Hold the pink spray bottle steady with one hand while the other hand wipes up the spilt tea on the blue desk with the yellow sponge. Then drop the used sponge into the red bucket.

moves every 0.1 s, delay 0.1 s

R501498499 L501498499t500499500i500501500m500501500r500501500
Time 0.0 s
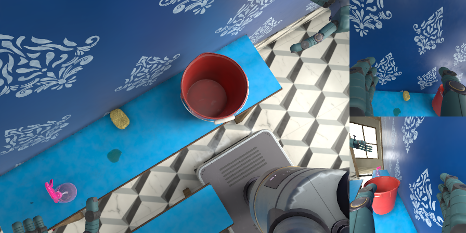C581 R613740380401507492491490599201t500381732i537616735m500616735r463616735e713637333 L420710208469507595588465531202t500620732i537383734m500383734r463383734e503607142

R498498497499500500500t500506500i500494500m500494500r500494500 L502500500t500494500i500506500m500506500r500506500
R494498494498500500500t500511500i500489500m500489500r500489500 L502502502499501498500t500488500i500512500m500512500r500512500
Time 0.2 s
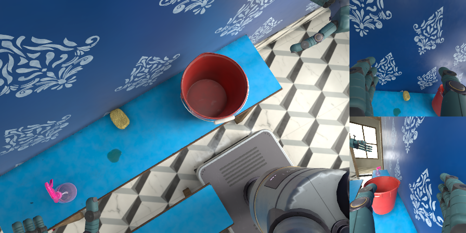C581 R612740380401507492491490599201t500382732i537615735m500615735r463615735e713636333 L420710208469507595588465531202t500617732i537386735m500386735r463386735e502607142

R485497487495500500500t500511500i500489500m500489500r500489500 L504507504497501496500t500489500i500512500m500512500r500512500
R475495479492500500500t500509499i500489499m500489499r500489499 L505512507496502493500t500491500i500511500m500511500r500511500
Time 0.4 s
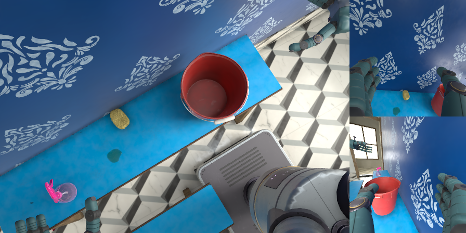C581 R611740379401507492491492599189t500389733i537607735m500607735r463607735e713636333 L421711209470508595588464531189t500611732i537393735m500393735r463393735e502607142

R465493471490499499500t500507500i500489500m500489500r500489500 L507516508494503491500t500493500i500511500m500511500r500511500
R460493465488499497500t500506500i500489500m500489500r500489500 L507519509493503489500t500494500i500511500m500511500r500511500
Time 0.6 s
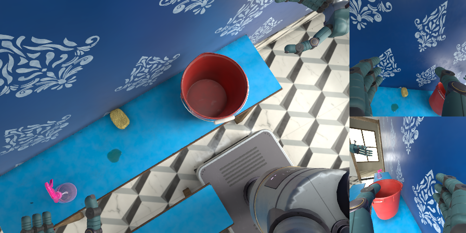C581 R605739374401506491491498600177t500394732i537600735m500600735r463600735e712635333 L422714210472513595586460531177t500606732i537400735m500400735r463400735e502607143

R457492463487499496500t500506500i500488500m500488500r500488500 L508519509492503489500t500494500i500511500m500511500r500511500
R456492462488498495500t500507500i500489500m500489500r500489500 L509518507491503489500t500493500i500511500m500511500r500511500
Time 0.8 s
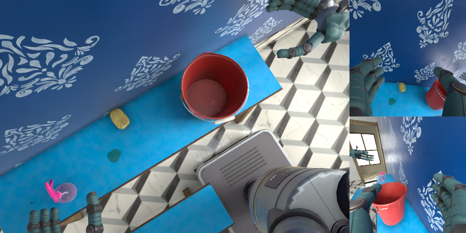C581 R596738367401508490491508599167t500398733i537594735m500594735r463594735e709632333 L423719213475519595584454531167t500602733i537407735m500407735r463407735e502606144

R455492464489497494500t500508499i500489500m500489500r500489500 L509517506490502489500t500492500i500511500m500511500r500511500
R454492465490497492500t500509499i500488500m500488500r500488500 L508518504489501489500t500491499i500511500m500511500r500511500
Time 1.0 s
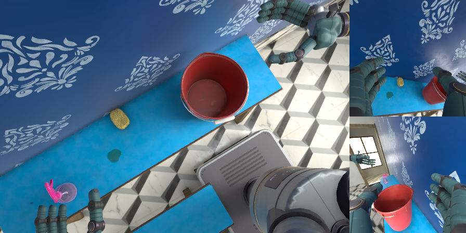C581 R584736358401511488490519598153t500403732i537585735m500585735r463585735e703626332 L425724214480529594579449533153t500596733i537416735m500416735r463416735e502605147

R454493467491497491500t500509499i500488500m500488500r500488500 L507519504489501490500t500491499i500511500m500511500r500511500
R453494467492498490500t500510500i500488500m500488500r500488500 L506520501489501490500t500490499i500505500m500505500r500505500
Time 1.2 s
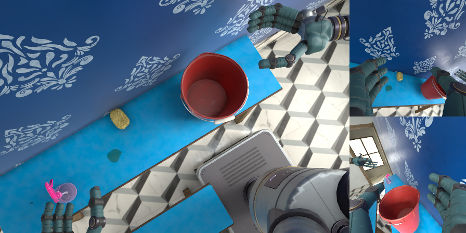C581 R574735351402515485490526596139t500409732i537577735m500577735r463577735e697622331 L427729215483537591575445536140t500591732i537422735m500422735r463422735e503604149

R452495468493498489500t500510500i500495500m500495500r500495500e465476491 L504520500488500491500t500490500i500505500m500505500r500505500
R451496469495498488500t500511500i500495500m500495500r500495500e463475490 L503521499488499491500t500489500i500504500m500504500r500504500
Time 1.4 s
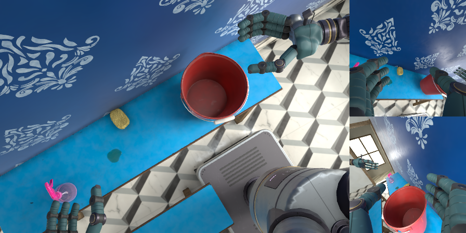C581 R567735346403520484490531595130t500413732i537572735m500572735r463572735e695620330 L427733215486542589573443539134t500587732i537424735m500424735r463424735e503603150

R451498471496498487500t500511500 L502521497487498492500t500489500
R450499472497498486500t500512500i500497500m500497500r500497500 L501522496487498493500t500494500i500504500m500504500r500504500
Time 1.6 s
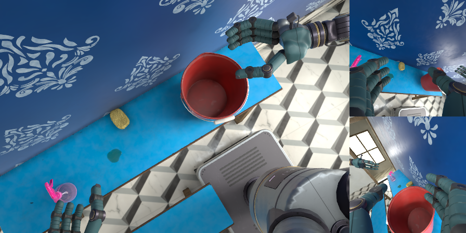C581 R554735339406529481492536593120t500421732i537570735m500570735r463570735e684613327 L428739215488552584567442545123t500579732i537428735m500428735r463428735e503602153

R450502472498499486500t500503500i500497500m500497500r500497500 L499522495486497494500t500500499i500501500m500501500r500501500
R450503472500500486500t500511500i500492500m500492500r500492500 L497524493486496494500t500498500
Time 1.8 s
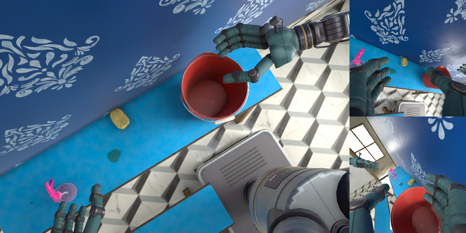C581 R546736334409535479494539592115t500426732i537569735m500569735r463569735e680611326 L428743214489558581565443550120t500577732i537429735m500429735r463429735e503602154

R450505472501500486500t500503500i500499500m500499500r500499500 L494524493487495495500t500491500i500504500m500504500r500504500
R450506473502501486500t500509500i500497500m500497500r500497500 L492525492487494496500t500498500i500499500m500499500r500499500
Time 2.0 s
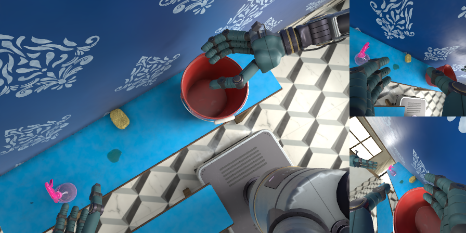C581 R536737329413543478497540592107t500429732i537565735m500565735r463565735e672608324 L427749212490566575561445557119t500577732i537429735m500429735r463429735e503601156

R450510474503502487500t500499500i500504500m500504500r500504500 L490526491486493498500t500499500
R450512474503503487500t500499500i500503500m500503500r500503500 L488526492486493499500t500502500
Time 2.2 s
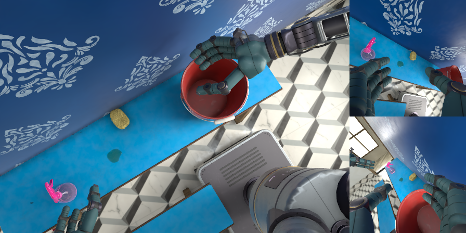C581 R525740324417552479501540592104t500432732i537565735m500565735r463565735e664605322 L424755210489572568556448564115t500573732i537430735m500430735r463430735e502602159

R451515476503503487500 L486527491486492500500
R451517477504504488500 L483528491487492501500
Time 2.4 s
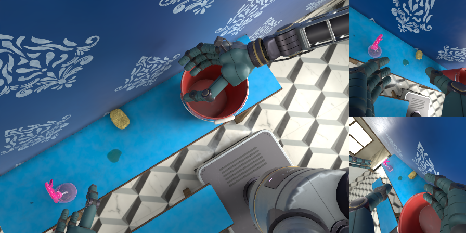C581 R515743319422559481506538592108t500431732i537567735m500567735r463567735e654605320 L421761208486578561553454572117t500574732i537429735m500429735r463429735e501602161

R452521477505505488500 L481529493487492503500
R454524477505505488500 L479529495488491505500
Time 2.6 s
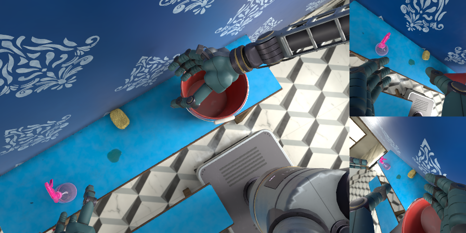C581 R503750313428568485513534593109t500430732i537568735m500568735r463568735e639606317 L416769206481584551548463579117t500574732i537428735m500428735r463428735e498604165

R454525479505506489500e440513481 L478529496488491506500
R455528481506507490500e435514474 L477530497489490507500
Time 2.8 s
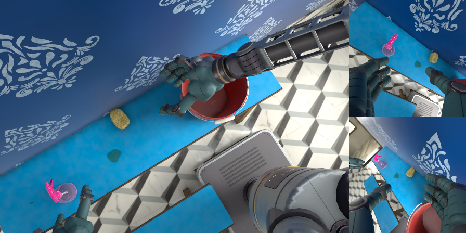C581 R496754309433573488517532593109t500430732i537568735m500568735r463568735e633607315 L412774205477586545545469584117t500574732i537428735m500428735r463428735e497605166

R461527483506507491500e438512470 L479526500491491507500
R469522488504506493500e444508465 L485521501494493506500
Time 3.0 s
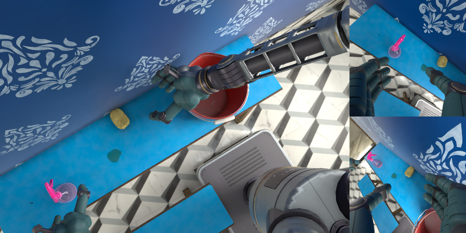C581 R487761305438578493523527593109t500430732i537568735m500568735r463568735e621610311 L407781204471588537541477588117t500574732i537428735m500428735r463428735e494608169

R475518491504505495500e450506464 L488515502495494506500
R479516494504505495500e458509469 L491515501496495506500e490519480
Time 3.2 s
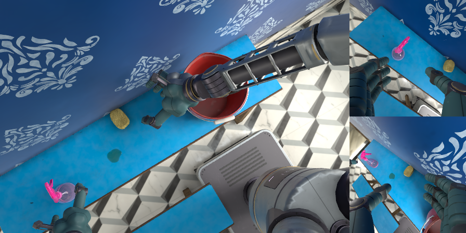C581 R482766302442581497528524593109t500430732i537568735m500568735r463568735e611612306 L403786205466588532538482591117t500574732i537428735m500428735r463428735e492611169

R483514494504504496500e466510475 L495512503497496504500e490515496
R487511496503503497500e472509478 L497510501498497503500e491510518
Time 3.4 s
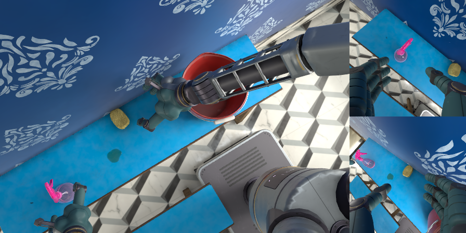C581 R477771301446584501533520592109t500430732i537568735m500568735r463568735e601615300 L401790205462588527535486593117t500574732i537428735m500428735r463428735e490615165

R490509497502503498500e477507481 L495504503499497504500e492506532
R491508497502503498500e480509485 L496505502499497503500e493506534
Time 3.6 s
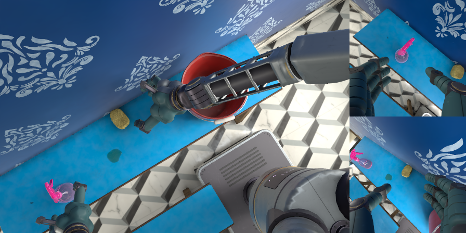C581 R474773300447585503535518592109t500430732i537568735m500568735r463568735e597616297 L400791205459587526533487594117t500574732i537428735m500428735r463428735e489616171

R492510496502503498500e480511487 L495505501498497503500e493508535
R491510495502502498500e481511488 L495506501498497503500e493509534
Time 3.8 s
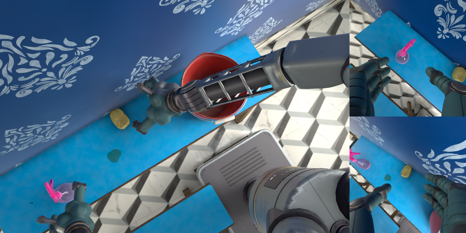C581 R472775299449586505537517591109t500430732i537568735m500568735r463568735e593618294 L399793206457587525532489594117t500574732i537428735m500428735r463428735e488617177

R491510495502502498500e482513490 L495506501498497503500e494509533
R488514494503504498500e477516486 L496509503498496504500e493513541
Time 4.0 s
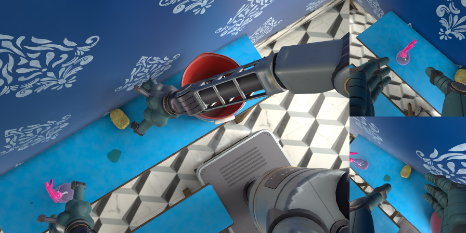C581 R471777299450586506538515591109t500430732i537568735m500568735r463568735e592619293 L398794206456587523530490595117t500574732i537428735m500428735r463428735e487617180

R483521491504506496500e469524478 L494513504497494506500e493519555
R478529488505507495500 L493517505496493507500e493527566
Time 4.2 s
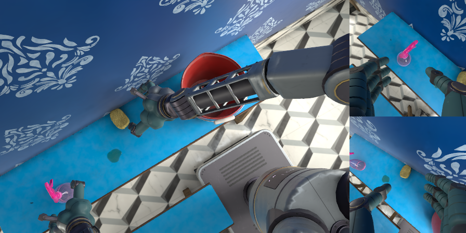C581 R467782297453588510542512590109t500430732i537568735m500568735r463568735e585624290 L396797206452585521527492596117t500574732i537428735m500428735r463428735e486620191

R473536488506509494500 L492519504496492508500
R470541487508511494500 L495518503496491508500
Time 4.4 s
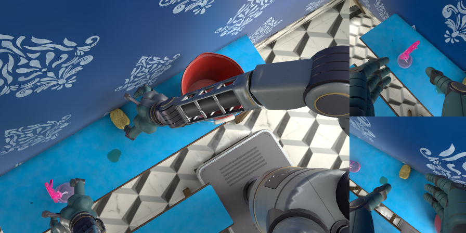C581 R462790296458590516548507588109t500430732i537568735m500568735r463568735e577632284 L394802207447583516523495597117t500574732i537428735m500428735r463428735e485625203

R470543486509512495500 L498513502497492507500e503530564
R472542487510512496500 L500508502497494505500e504524549
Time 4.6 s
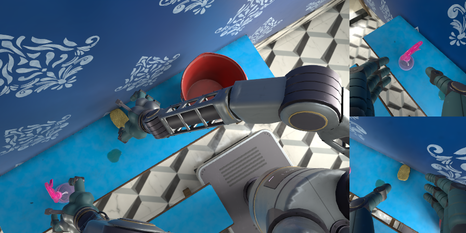C581 R456799293465591523555500584109t500430732i537568735m500568735r463568735e568643276 L393805207443581512518498598117t500574732i537428735m500428735r463428735e485631214

R475539490511512498500 L501503501e504517533
R477536491511512499500
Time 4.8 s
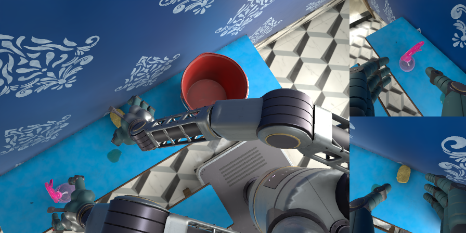C581 R452806292470591530560494580109t500430732i537568735m500568735r463568735e564649272 L393806207441580510515499599117t500574732i537428735m500428735r463428735e486632218

R483530492510510501500
R490520494508507502500
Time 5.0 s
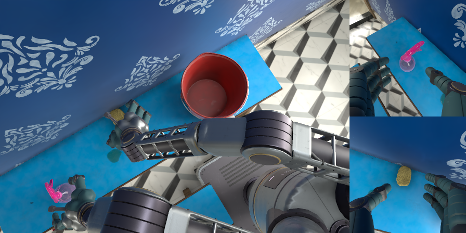C581 R447815290476589540568486572109t500430732i537568735m500568735r463568735e556667259 L393806207441580509515500599117t500574732i537428735m500428735r463428735e487634222

R496509497505503503500
R499502499503501502500
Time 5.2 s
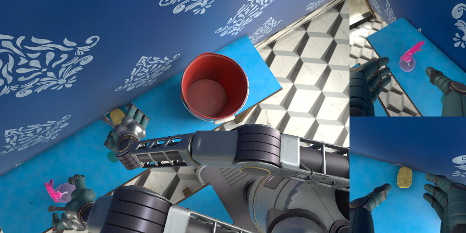C581 R446817290477587543570484570109t500430732i537568735m500568735r463568735e555670256 L393806208441580509515500599117t500574732i537428735m500428735r463428735e487634223

L501498500
hold
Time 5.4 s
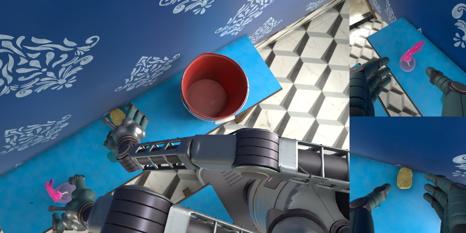C581 R445817290476586545571484569109t500430732i537568735m500568735r463568735e554672254 L393806207441580509515500599117t500574732i537428735m500428735r463428735e487634223

hold
L502498500
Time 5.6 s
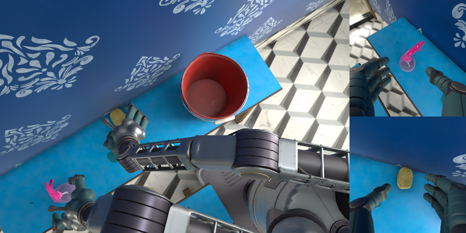C581 R445817290476586545570484569109t500430732i537568735m500568735r463568735e554672253 L393806207441580509515500599117t500574732i537428735m500428735r463428735e487634223

hold
L502497500
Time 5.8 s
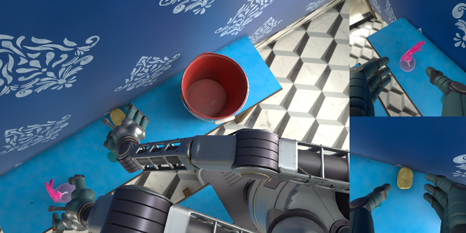C581 R445817290476586545570484569109t500430732i537568735m500568735r463568735e554672254 L393806208441580509515500599117t500574732i537428735m500428735r463428735e487634223

R503496500 L503496500
hold
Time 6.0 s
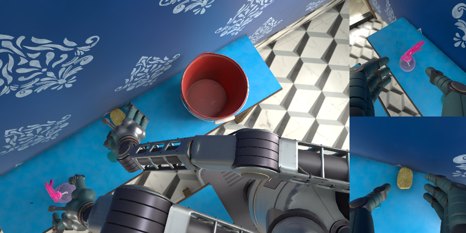C581 R445817290476586545570484569109t500430732i537568735m500568735r463568735e554672254 L393806208441580509515500599117t500574732i537428735m500428735r463428735e487634223

L502496500
hold
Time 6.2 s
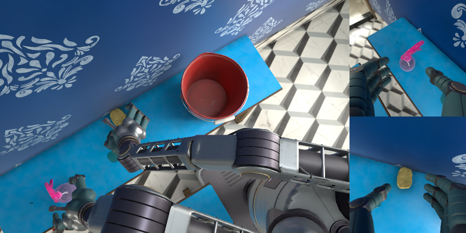C581 R446817290475586545570484569109t500430732i537568735m500568735r463568735e554671254 L393806208441580509515500599117t500574732i537428735m500428735r463428735e487633223

hold
R500502501 L499502500
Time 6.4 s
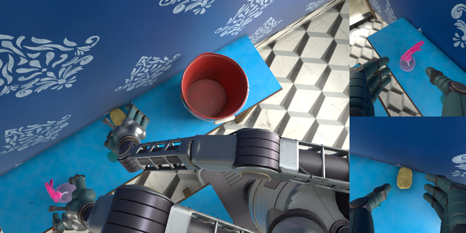C581 R446817290476586545570484569109t500430732i537568735m500568735r463568735e554671254 L393806208441580509515500599117t500574732i537428735m500428735r463428735e487633223

R499507502t500503500i500497500m500497500r500497500 L496507500e495517508
R496518505500499501500t500508500i500492500m500492500r500492500 L491516501e494529517
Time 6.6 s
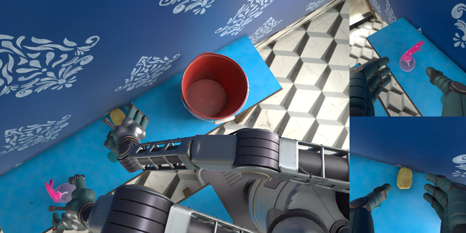C581 R445818290476586545570484569108t500430732i537567735m500567735r463567735e554673254 L393807208441580509515500599117t500574732i537428735m500428735r463428735e487635224

R492526508t500512500i500488500m500488500r500488500 L487522503e492537518
R491530510t500512500i500488500m500488500r500488500 L484526502e490539511
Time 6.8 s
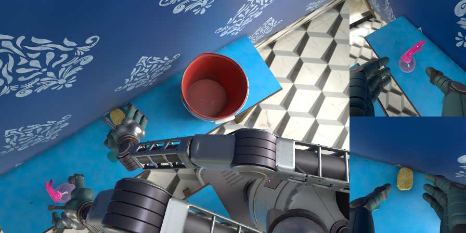C581 R443824292475586545570484570096t500436732i537561735m500561735r463561735e554680254 L390812208441580509515500599117t500574732i537428735m500428735r463428735e485641227

R491529509t500512500i500488500m500488500r500488500 L483526502e489537504
R493524508t500512500i500488500m500488500r500488500 L483526502e489536501
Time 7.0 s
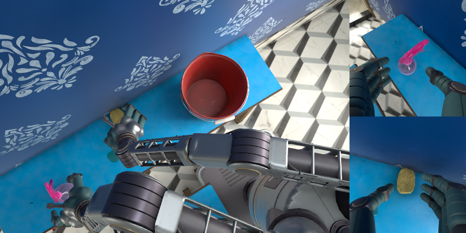C581 R441830294476586544570484570082t500443732i537554735m500554735r463553735e554690255 L386818209441580509515500599117t500574732i537428735m500428735r463428735e483648228

R494518506500499502500t500512500i500488500m500488500r500488500 L484524503t500497500i500503500m500503500r500503500e489535499
R496511505t500512500i500488500m500488500r500488500 L486520502t500495500i500505500m500505500r500505500e491531498
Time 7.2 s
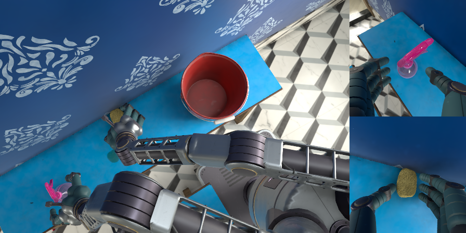C581 R440834295476586544570484570071t500448732i537548735m500548735r463548735e554694254 L383823209441580509515500599117t500574732i537428735m500428735r463428735e482651228

R498507503t500512500i500488500m500488500r500488500 L489515502t500495500e493526498
Rt500513500i500488500m500487500r500489500 L493510501t500495500i500505500m500505500r500505500e495519498
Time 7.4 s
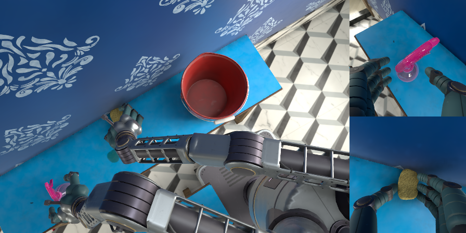C581 R439836296475586544570484570059t500455732i537540735m500542735r463541735e555699254 L380827210441580509515500599111t500571732i537431735m500431735r463431735e480657227

R501502500t500503499i500499499m500498499r500498499 L496505501t500495500i500505500m500505500r500505500e497513499
R502503500t500507498i500498499m500495498r500495499 L499502500500500501500t500495500i500505500m500505500r500505500e498509499
